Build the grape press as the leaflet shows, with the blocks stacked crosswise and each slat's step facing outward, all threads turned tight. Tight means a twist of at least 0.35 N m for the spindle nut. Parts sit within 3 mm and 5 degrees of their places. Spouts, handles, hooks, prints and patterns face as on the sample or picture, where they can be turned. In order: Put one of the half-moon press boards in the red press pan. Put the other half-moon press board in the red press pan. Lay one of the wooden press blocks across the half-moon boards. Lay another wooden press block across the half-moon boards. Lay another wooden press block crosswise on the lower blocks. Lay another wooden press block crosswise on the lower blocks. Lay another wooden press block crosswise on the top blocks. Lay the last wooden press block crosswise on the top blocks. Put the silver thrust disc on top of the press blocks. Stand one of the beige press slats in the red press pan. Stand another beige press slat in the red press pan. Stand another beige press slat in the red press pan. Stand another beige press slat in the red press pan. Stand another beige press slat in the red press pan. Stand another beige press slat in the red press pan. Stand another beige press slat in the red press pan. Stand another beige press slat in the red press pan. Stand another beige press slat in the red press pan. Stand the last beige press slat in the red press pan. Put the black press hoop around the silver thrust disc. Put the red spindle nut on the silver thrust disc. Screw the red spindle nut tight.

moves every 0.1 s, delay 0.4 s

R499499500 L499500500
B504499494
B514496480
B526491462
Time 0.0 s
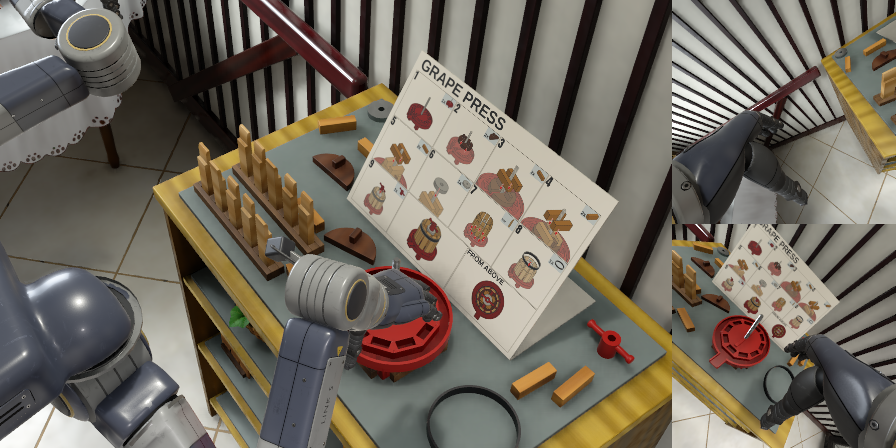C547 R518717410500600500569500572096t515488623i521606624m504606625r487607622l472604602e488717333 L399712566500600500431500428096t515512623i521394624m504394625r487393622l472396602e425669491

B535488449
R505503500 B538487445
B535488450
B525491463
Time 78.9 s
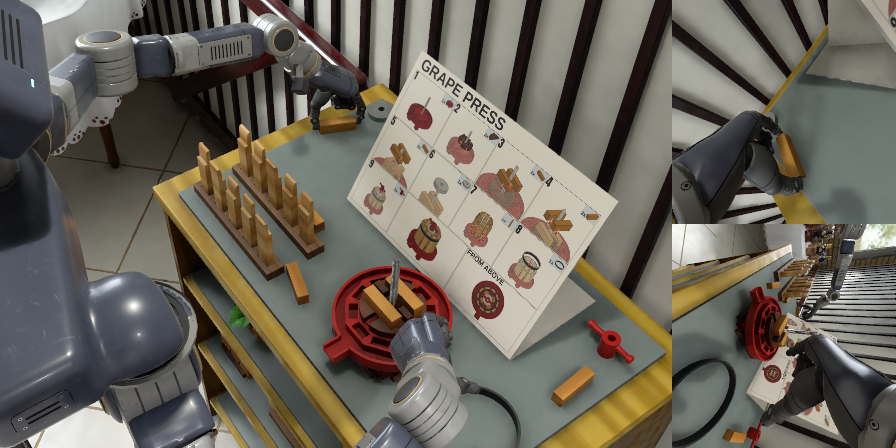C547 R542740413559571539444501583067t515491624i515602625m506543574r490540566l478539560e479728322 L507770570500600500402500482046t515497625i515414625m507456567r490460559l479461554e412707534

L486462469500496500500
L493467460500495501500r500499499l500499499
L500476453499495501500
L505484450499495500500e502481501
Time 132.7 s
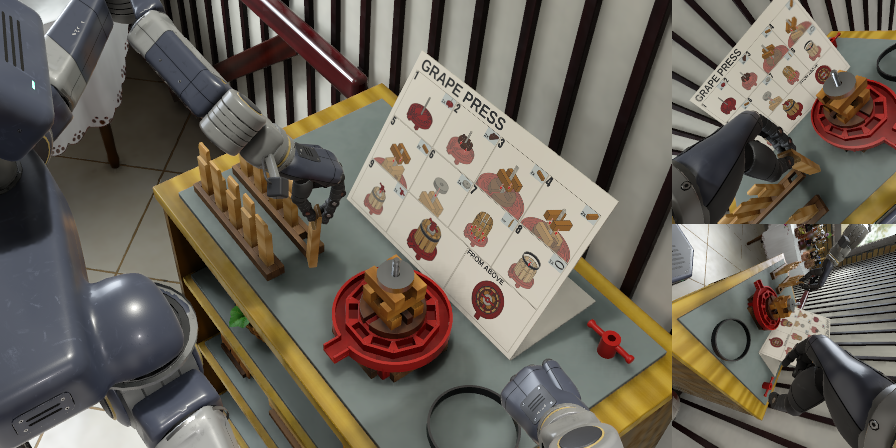C547 R567719380547582533442500581029t515516625i515577625m506543574r490541566l479539560e494695316 L500732471500600500404500472002t514464624i525448626m507446625r490460560l479461554e429667528

L516497472500512499500i499518492m498512493r499499499l500499499e520505486
L516499482499507499500
L514501492499503500500
L507501498500501500500t503471487i494512495r500499499l500499499
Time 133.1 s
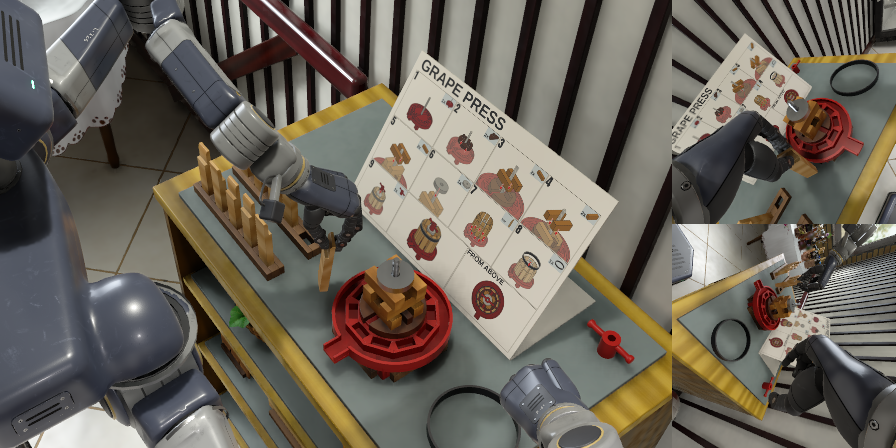C547 R567719380547582533442500581029t515516625i515577625m506543574r490541566l479539560e494695316 L505730455499600500400499496001t515464624i517447626m507448624r490459557l479460552e439667522

hold
L499499501
hold
Lt504470487i495513494r500499500
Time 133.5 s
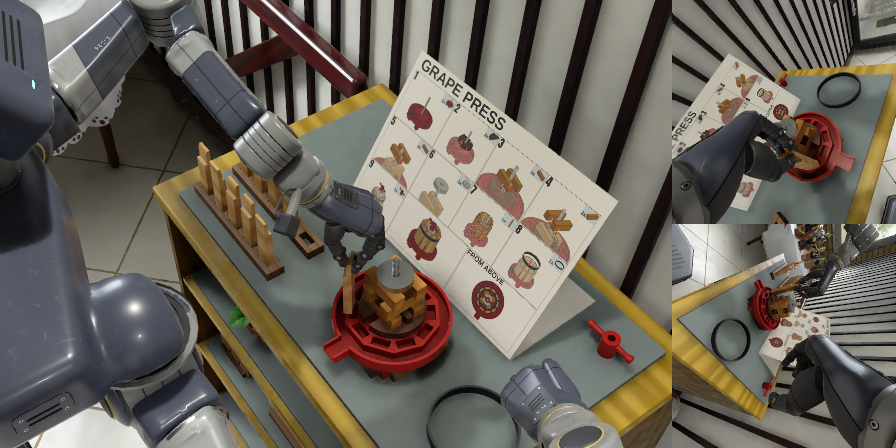C547 R567719380547582533442500581029t515516625i515577625m506543574r490541566l479539560e493695316 L511730450499600500400499503002t515465624i527451625m505447624r490458557l478459551e444669518

L500500501498496499500
L501501501496492499500
L501501501496493499500
L501501501497495499500
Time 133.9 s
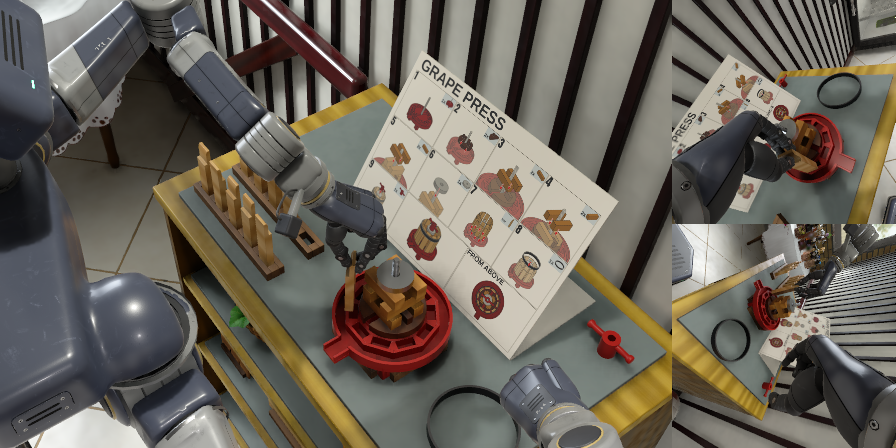C547 R567719380547582533442500581029t515516625i515577625m506543574r490541566l479539560e493695316 L512730450500600500400500503002t515465624i525449626m505447624r490458556l478458551e444669518

Li496515493
L499500501500499500500
hold
Li493511495
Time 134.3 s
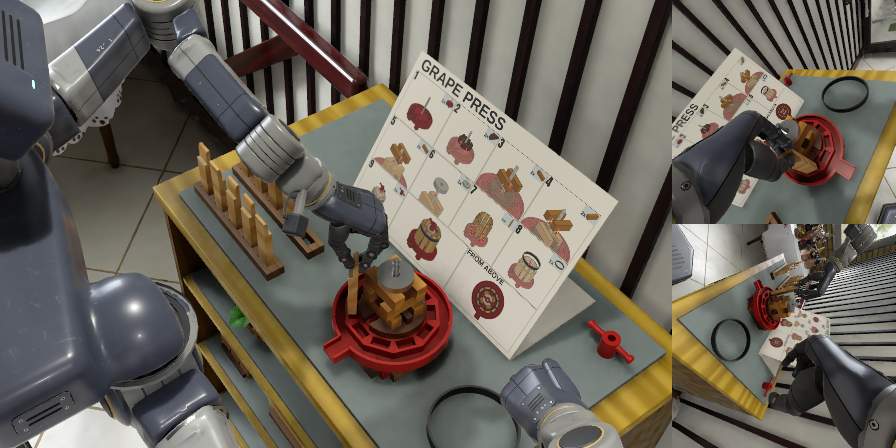C547 R567719380547582533442500581029t515516625i515577625m506543574r490541566l479539560e493695316 L513731450501600495400501495002t515464624i524448626m505447624r490457556l478458551e444670518

hold
L498499500501498500500
L498499500502496501500t505470486i496514493m500512494
hold
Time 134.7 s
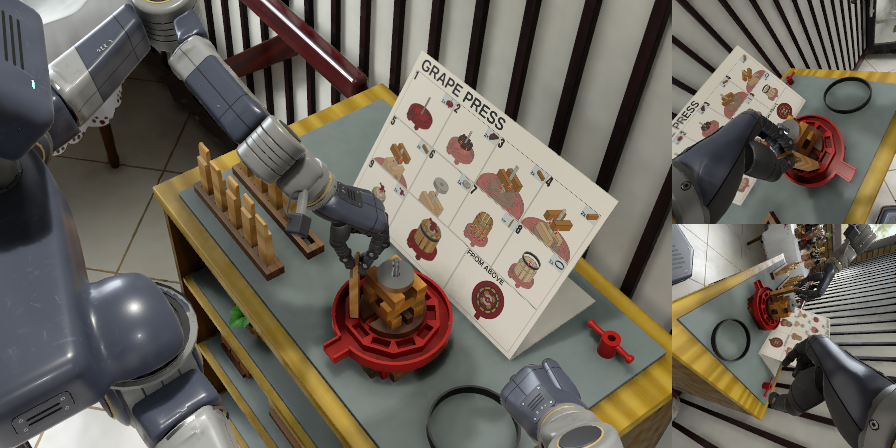C547 R567719380547582533442500581029t515516625i515577625m506543574r490541566l479539560e493695316 L513731450501600495400501493002t515465624i526450625m505447624r490457556l478458551e444670518

hold
hold
hold
L498500501
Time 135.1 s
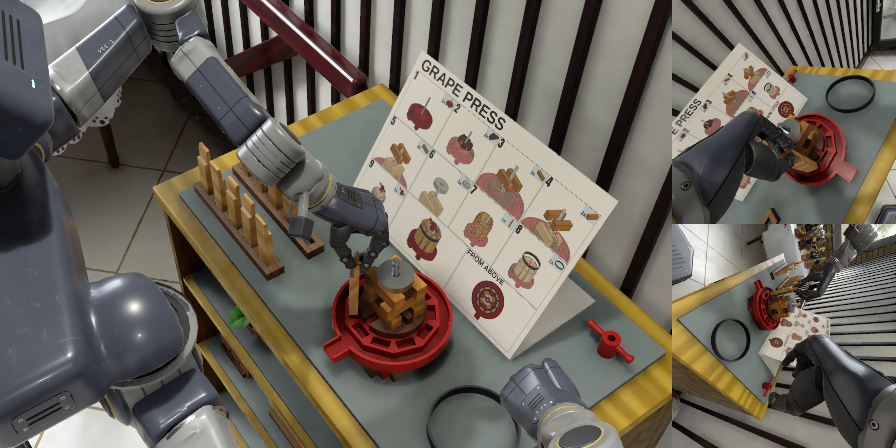C547 R567719380547582533442500581029t515516625i515577625m506543574r490541566l479539560e493695316 L513731450500600497401500489002t514465624i527451625m504447625r490457556l478458551e445670517

L497501501
hold
L498501501
L499502501i492513494m501512493
L499503500
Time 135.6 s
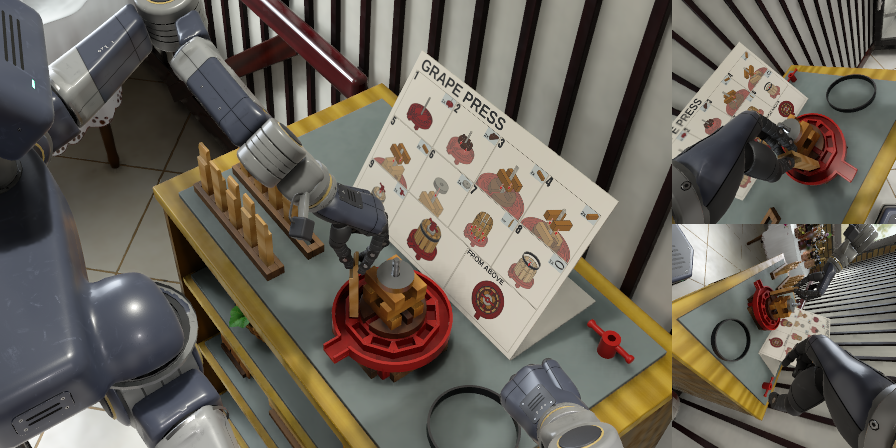C547 R567719380547582533442500581029t515516625i515577625m506543574r490541566l479539560e493695316 L513731450500600497401500489002t514466624i527451625m504447625r490457556l478458551e445670517

L499504500e502499497
L498504500
Lt506469486i492514493
hold
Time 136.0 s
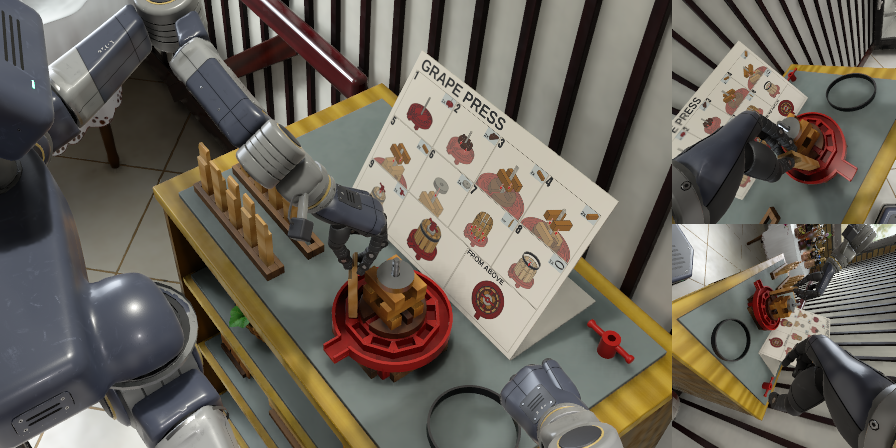C547 R567719380547582533442500581029t515516625i515577625m506543574r490541566l479539560e493695316 L513732450500600497401500489002t514466624i527451625m504447625r490457556l478458551e445670517

hold
L499503500
L499507500
L499508500
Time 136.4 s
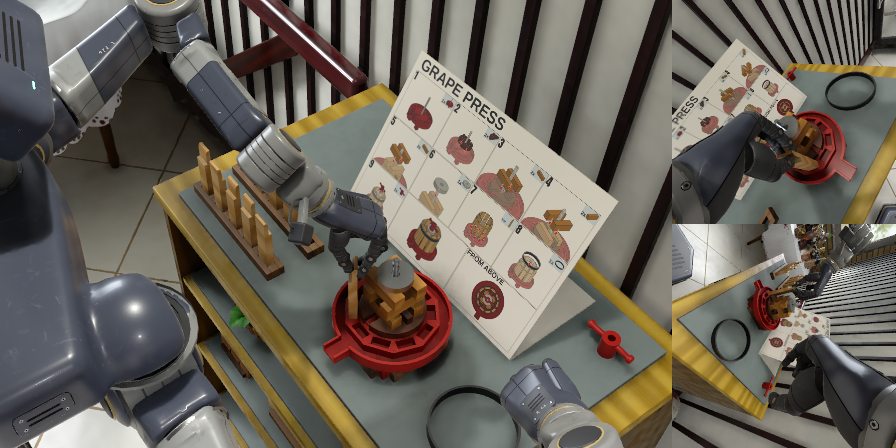C547 R567719380547582533442500581029t515516625i515577625m506543574r490541566l479539560e493695316 L513734450500600497401500489002t515465624i526451625m505447625r490457556l478458551e445670517

L498507501
L498504501
hold
hold
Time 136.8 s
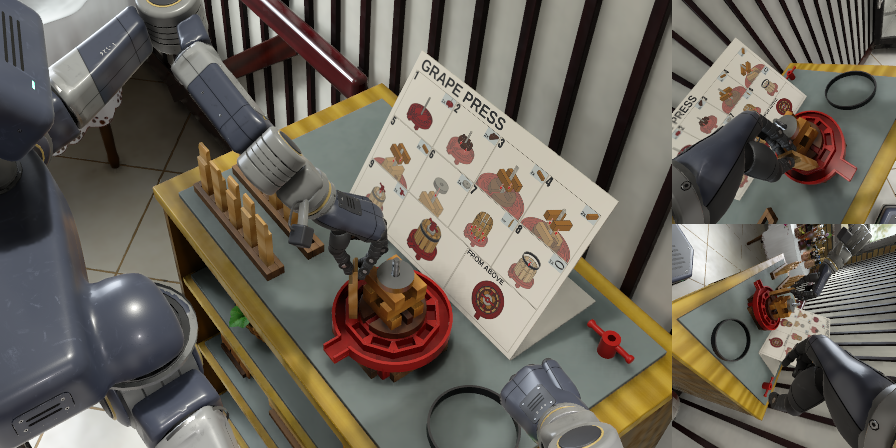C547 R567719380547582533442500581029t515516625i515577625m506543574r490541566l479539560e494695316 L513736450500600497401500489002t515465624i526450625m505447625r490457556l478458551e446672517

Li493516492
Lt505476491i494513494m500509496
L498501501t502492498i498504499m500503499
L498500501t500501500i501500500m500499500
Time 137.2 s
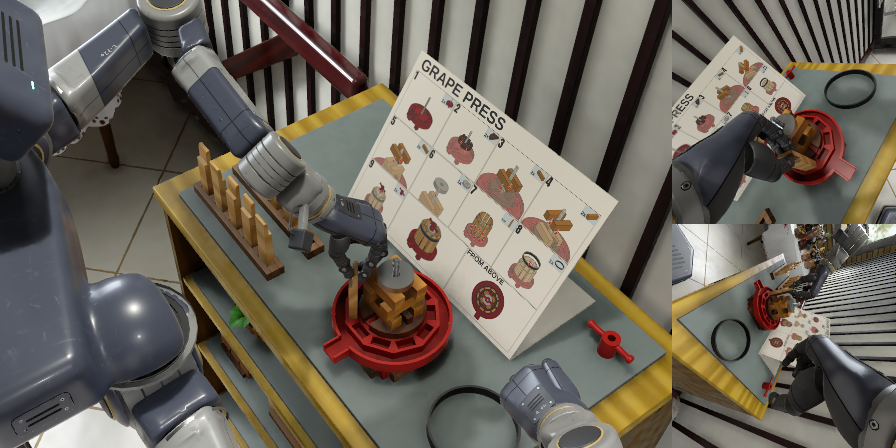C547 R567719380547582533442500581029t515516625i515577625m506543574r490541566l479539560e494695316 L513737450501600496401500489002t515465624i526450625m505447624r490457556l478458551e446672517

L498499501t500502500i501498500m500498500
L498497501t500503500i502495501m500497500
L498489500t500503500i502494500m500496500
L497482501t501510499i501486499m500488500r500502503l500502504
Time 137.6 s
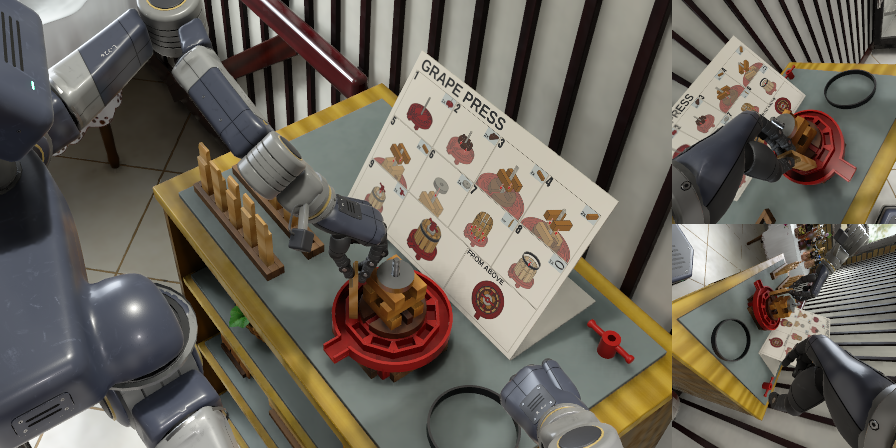C547 R567719380547582533442500581029t515516625i515577625m506543574r490541566l479539560e494695316 L513737450501600496401500489003t515466625i525449626m504447625r490457556l478458551e446672517

L488481509500498500500i499485499m501486500r500503504l500501503e490487505
L477484518500495500500t500506500i499487500r500502506l501502506e481485512
L468489528501493500500i497493500m501495500l501500503e472488519
L463494536501490500500l500500503e466491522
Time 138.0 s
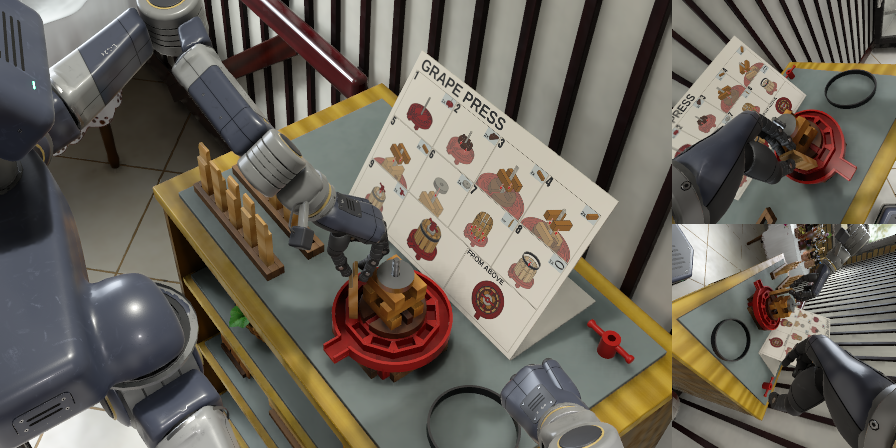C547 R567719380547582533442500581029t515516625i515577625m506543574r490541566l479539560e494695316 L513734450500600497401500489012t514470625i527444626m504442625r490457556l478458551e445670517

L460497539501488500500m501499500r500500502l500500502e462492522
L460498539501488501500r500500502e459492520
L461500538501488501500r500500502e458503520
L462501538501488501500r500500502l501500501e458517520
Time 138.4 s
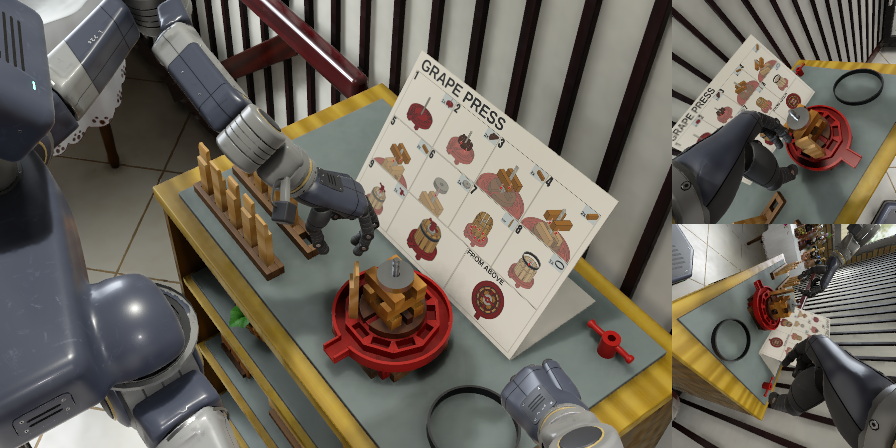C547 R567719380547582533442500581029t515516625i515577625m506543574r490541566l479539560e493695316 L503728460501600498402500481034t515478624i525429625m505429625r490460562l478460557e433665525

L462503538501488501500e455527521
L463506538501488501500
L468513532501490500500
L475519524501492500500
